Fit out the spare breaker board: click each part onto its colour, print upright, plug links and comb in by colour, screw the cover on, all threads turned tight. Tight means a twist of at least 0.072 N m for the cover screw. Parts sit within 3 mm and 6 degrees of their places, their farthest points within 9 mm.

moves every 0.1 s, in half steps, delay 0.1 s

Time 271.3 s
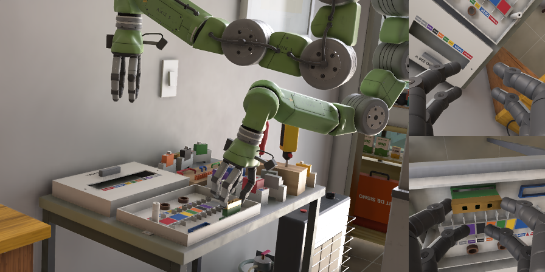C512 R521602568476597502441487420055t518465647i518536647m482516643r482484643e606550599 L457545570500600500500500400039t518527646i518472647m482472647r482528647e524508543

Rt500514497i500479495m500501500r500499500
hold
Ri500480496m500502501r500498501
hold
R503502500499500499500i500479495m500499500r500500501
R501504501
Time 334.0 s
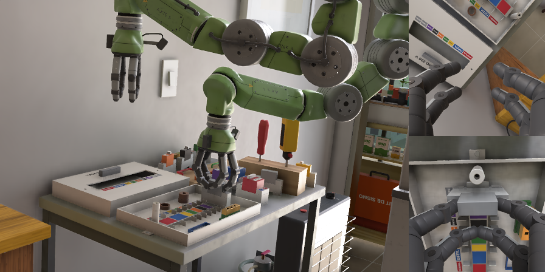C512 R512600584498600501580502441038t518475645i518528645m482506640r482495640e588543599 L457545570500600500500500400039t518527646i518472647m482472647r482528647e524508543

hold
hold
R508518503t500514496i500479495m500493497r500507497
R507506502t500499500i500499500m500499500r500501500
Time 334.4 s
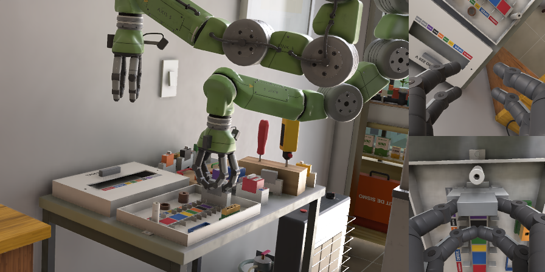C512 R512600584498600501580502441038t518474645i518528645m482506640r482495640e588543599 L457545570500600500500500400039t518527646i518472647m482472647r482528647e524508543

R504500502i500500501m500501500r500499500 L501498501
R503496503t500499500i500501500m500501500r500499500
R503494500t500499500i500501500m500502500r500498500
Rt500498500i500501500m500502500r500498500
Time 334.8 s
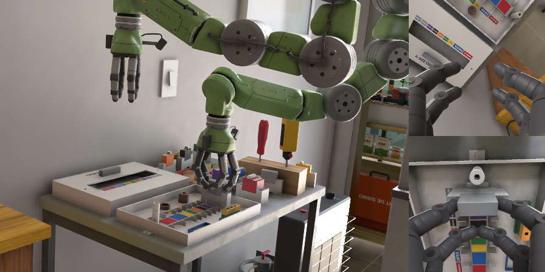C512 R512600584499600501580501441043t518472645i518531646m482508640r482493640e589543599 L456545570500600500500500400039t518527646i518472647m482472647r482528647e524508543

R503496500t500491500i500508500m500516503r500483503
Rt500489501i500510500m500524505r500475505
R503498500t500491501i500508500m500524505r500476505
Rt500497501i500502500m500516503r500483503
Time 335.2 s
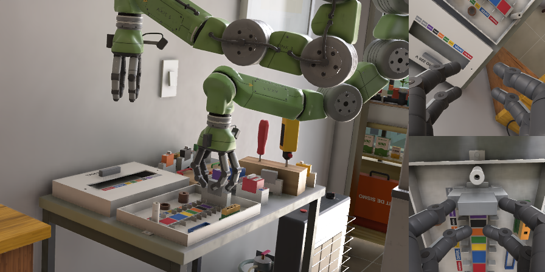C512 R512599584499600500581501441059t518463646i518538646m482524644r482476644e589543599 L457545570500600500500500400039t518527646i518472647m482472647r482528647e524508543

Rt500502500i500498500m500509501
Rt500502500i500497501m500504501
Rr500498500
hold
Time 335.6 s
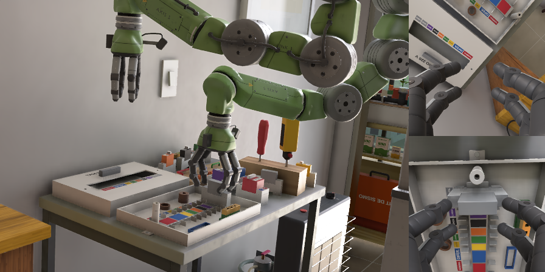C512 R512599584499600500581501441059t518463646i518537647m482536646r482464646e589543599 L457545570500600500500500400039t518527646i518472647m482472647r482528647e524508543

R503496500t500497500i500502500m500504500r500496500 L503498500500502500500t500498500i500503500m500503500r500497500
R503484500i500503500r500495500 L502498496500510500500t500497500i500506499m500506499r500495499
R505468503 L501498489500522500500t500486496i500521493m500521493r500479493
R523460520504498496500i500502500 L497498481500536500500t500497500i500503500m500503500r500497500
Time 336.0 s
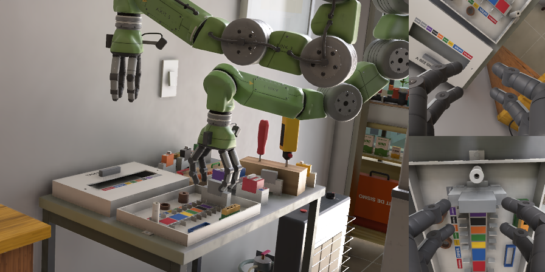C512 R512596584499600500581501441063t518460646i518539647m482539646r482460646e589542599 L456545569501600500492500400028t518523646i518479646m482479646r482521645e524508542

R544460541510494494500 L496498474500550500500t500489497i500515496m500515496r500485496
R563474559515488492500 L495498470500560500500t500505502i500492503m500492503r500508503
R574490571516486491500 L495498467499566501500r500506502
R579500577518486490500e529500509 L492498467500570503500e496496487
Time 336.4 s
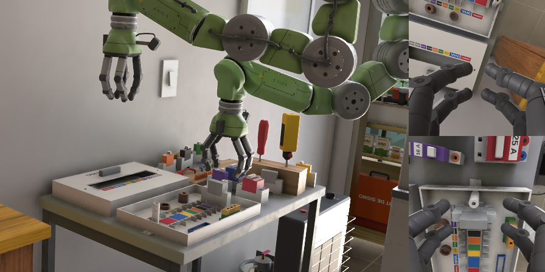C512 R524590596503600509585502447064t518460646i518540647m482540646r482459646e598541602 L454545563501600500452500412022t518520646i518482645m482482645r482518645e524505540

R582504580516486488500e525504507 L492498467501570501500e492504488
R582506580513486491500 L491500465500570500500e492500488
R583510578513486494500e546504510 L491498465500570500500e494498490
R578512572512486492500 L493498466499568501500e494500490
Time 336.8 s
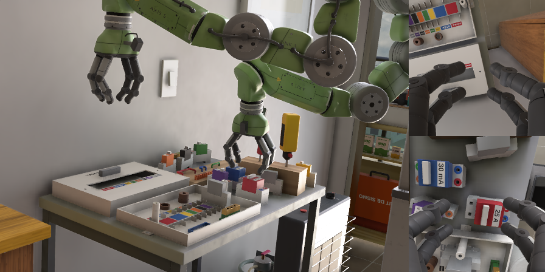C512 R541591612508598519590501456064t518460646i518540647m482540646r482459646e612543605 L452545556501600501415501448029t518523646i518478646m482478646r482522646e523505537

R567514563510488494500 L493500466499568501500e494500490
R548514545509492495500 L493498468500564500500e494496490
R530514527 L493498474500554500500e493498493
R513510512503498497500 L495498480499540501500e495500494
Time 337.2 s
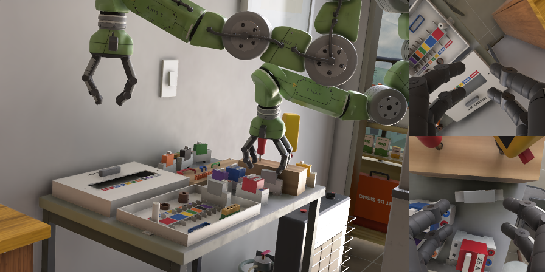C512 R551594623510596525592500461064t518460646i518540647m482540646r482459646e621544606 L450545549501600500400501491029t518523646i518478646m482478646r482522646e522505535

R505504503501498499500 L496500487499526501500
L500500494500514500500
L503498497
hold
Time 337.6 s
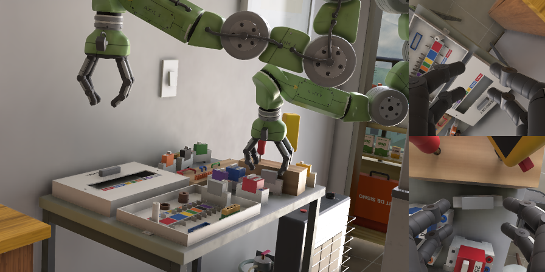C512 R551595623510596526593500462064t518460646i518540647m482540646r482459646e622544606 L449545547501600500400501504029t518523646i518478646m482478646r482522646e522504534

hold
hold
hold
R503514500t500506500i500494500m500494500r500506500
R503526500t500511500i500489500m500489500r500511500
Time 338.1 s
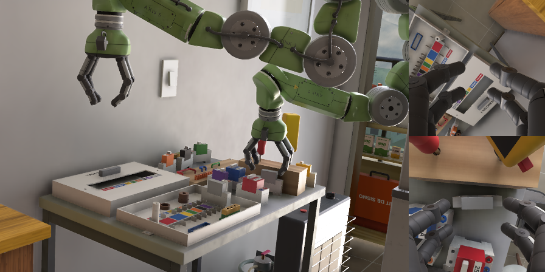C512 R551595623510596526593500462064t518460646i518540647m482540646r482459646e622545606 L449545547501600500400501504029t518523646i518478646m482478646r482522646e522504534

R504530499t500512500i500488500m500488500r500512500
R503526500t500512500i500488500m500488500r500512500
R503518500t500501500i500498500m500498500r500501500
R503512500t500504499i500492498m500494499r500506499
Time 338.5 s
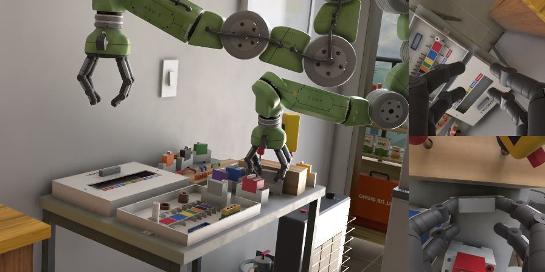C512 R552601623511596526593500462042t518472647i518530647m482527647r482472646e622547606 L449545547501600500400501504029t518523646i518478646m482478646r482522646e522504534

Rt500509497i500484495m500488496r500511497
Rt500514496i500479493m500482494r500518495
Ri500480494
Rt500516496i500478494m500490497r500511497
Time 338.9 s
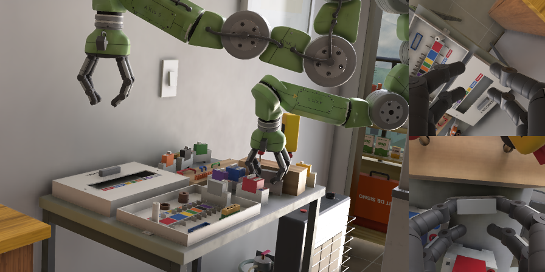C512 R552602623510596526593500462040t518472646i518528646m482514642r482484643e622547606 L449545547501600500400501504029t518523646i518478646m482478646r482522646e522504534

Rr500505499
hold
hold
R503484500
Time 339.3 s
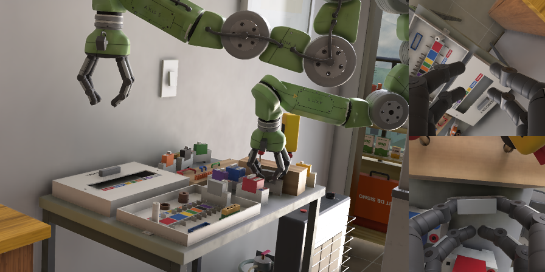C512 R552602623510596526593500462039t518473646i518528646m482508640r482491641e622547606 L449545547501600500400501504029t518523646i518478646m482478646r482522646e522504534

R503468500
R501450499
R501440499
R496432498499502501500
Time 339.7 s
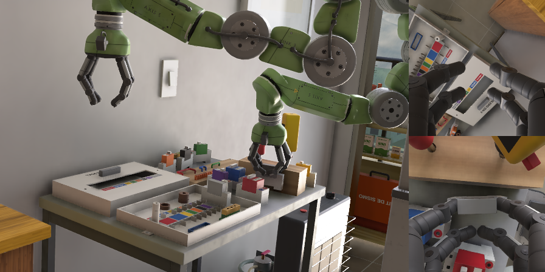C512 R552594623510596526593500462039t518473646i518528646m482508640r482491641e622544606 L449545547501600500400501504029t518523646i518478646m482478646r482522646e522504534

R488430495499504501500
R470432487497512503500
R452436476494518505500
R433448461494520505500
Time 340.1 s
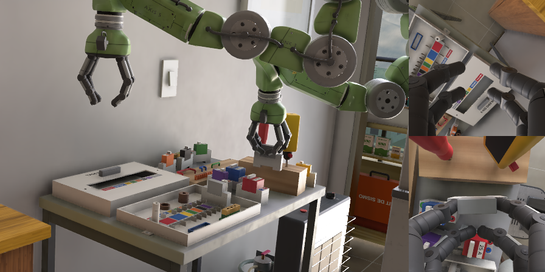C512 R547580621510597523590501457039t518473646i518528646m482508640r482491641e614537606 L449545547501600500400501504029t518523646i518478646m482478646r482522646e522504534

R422464446496518504500
R423472435499514501500
R426474429501508501500
R429474424503504500500
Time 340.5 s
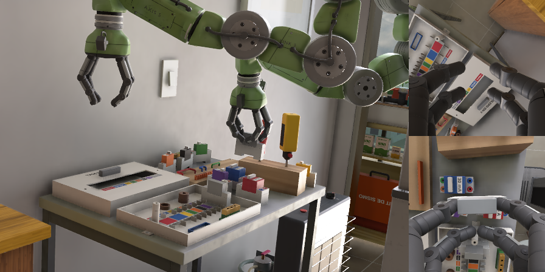C512 R530572609511597520584502446039t518473646i518528646m482508640r482491641e596530603 L449545547501600500400501504029t518523646i518478646m482478646r482522646e522504534

R432476421501502499500
R434478420503500497500
R437484420503500497500
R446504422501504499500
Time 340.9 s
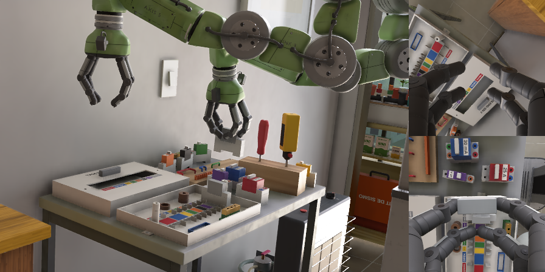C512 R515568592514596523584501445039t518473646i518528646m482508640r482491641e579521595 L449545547501600500400501504029t518523646i518478646m482478646r482522646e522504534

R462526430500508497500
R483552454499508499500
R498570480499506501500
R507576496
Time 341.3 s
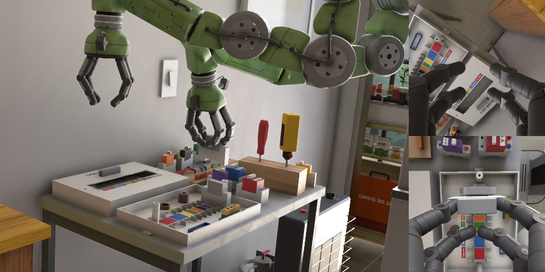C512 R508575579517596523581499441039t518473646i518528646m482508640r482491641e571526589 L449545547501600500400501504029t518523646i518478646m482478646r482522646e522504534

R507568502
R504564502
R503558500
R503548500
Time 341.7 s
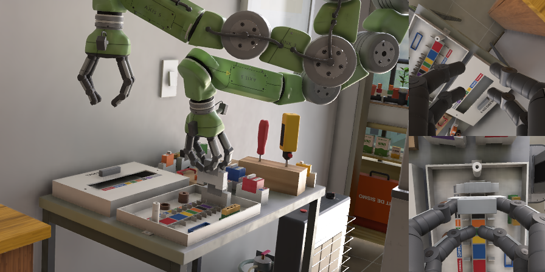C512 R508590579517596523580500440039t518473646i518528646m482508640r482491641e571533589 L449545547501600500400501504029t518523646i518478646m482478646r482522646e522504534

R503534500
R504518502
R504506502
hold
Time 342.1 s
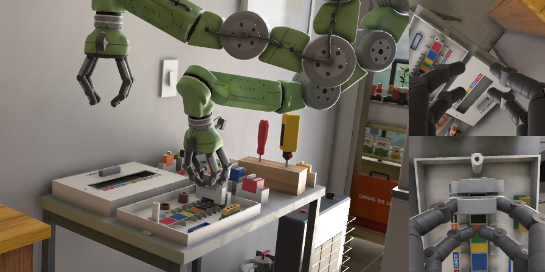C512 R508596579517596523580500440039t518473646i518528646m482508640r482491641e572535589 L449545547501600500400501504029t518523646i518478646m482478646r482522646e522504534

hold
hold
hold
R507500502504500496500
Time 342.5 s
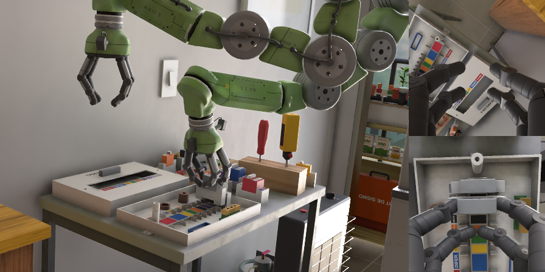C512 R508596579517596522580500440039t518473646i518528646m482508640r482491641e572535589 L449545547501600500400501504029t518523646i518478646m482478646r482522646e522504534

R508502503509500495500
R505504503507500496500
R504504502
R504504502
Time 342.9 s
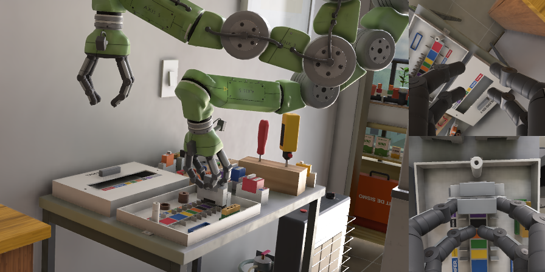C512 R509597580520594527580500440039t518473646i518528646m482508640r482491641e570534588 L449545547501600500400501504029t518523646i518478646m482478646r482522646e522504534

R503504500
R503504500
R503506500
R503508500
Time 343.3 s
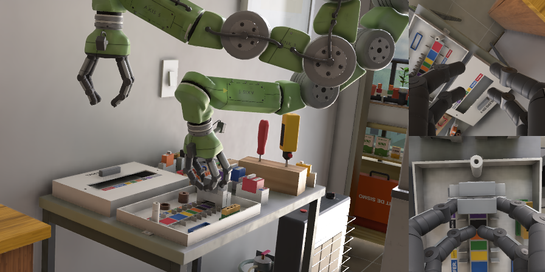C512 R509599580520594527580500440039t518473646i518528646m482508640r482491641e570534588 L449545547501600500400501504029t518523646i518478646m482478646r482522646e522504534

R503506500
R504504502
hold
hold
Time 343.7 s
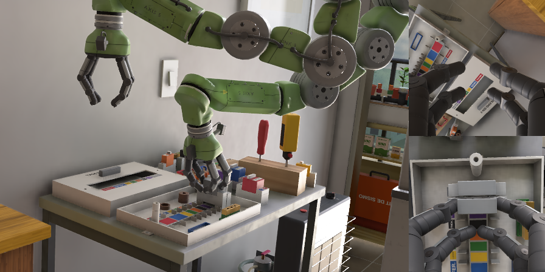C512 R509600580519594527580500440039t518473646i518528646m482508640r482491641e570534588 L449545547501600500400501504029t518523646i518478646m482478646r482522646e522504534

R504506502t500518494i500473492m500497499r500504499
R504512502t500527489i500462484m500486493r500515492
R504516502t500528488i500460482m500484491r500516491
R507520502t500530488i500457481m500483491r500517491
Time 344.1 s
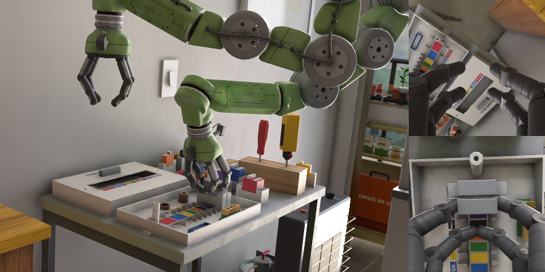C512 R509601579519594527580501440038t518474646i518529646m482505640r482494640e569534588 L449545547501600500400501504029t518523646i518478646m482478646r482522646e522504534

R508522503
R510526505
R512528505
R512532505
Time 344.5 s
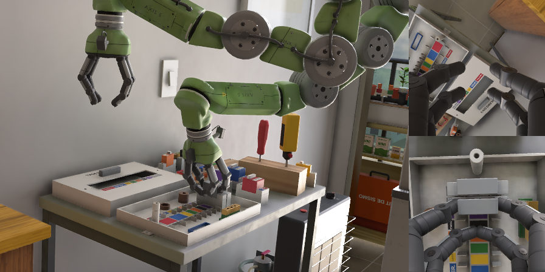C512 R509602579519594527580501440038t518475646i518528646m482505640r482494640e569533588 L450544547500600500400500504029t518523646i518478646m482478646r482522646e522504534

R512532505
hold
hold
R510520505t500516496i500477494m500492496r500509496
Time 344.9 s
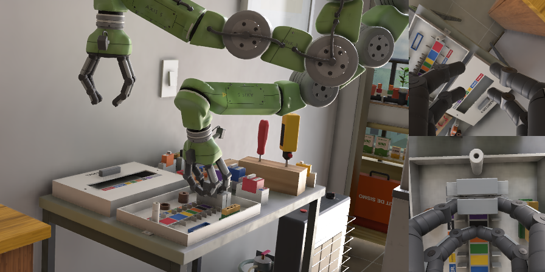C512 R509602579519594528580501440038t519474646i518528645m482505640r482494640e568533587 L450544547500600500400500504029t518523646i518478646m482478646r482522646e521504534

R508508503t500499500i500499501m500499500r500501500
R505500503i500500501m500501500r500499500
R505496503t500499500i500501500m500501500r500499500
R505494503t500499500i500501500m500502500r500498500
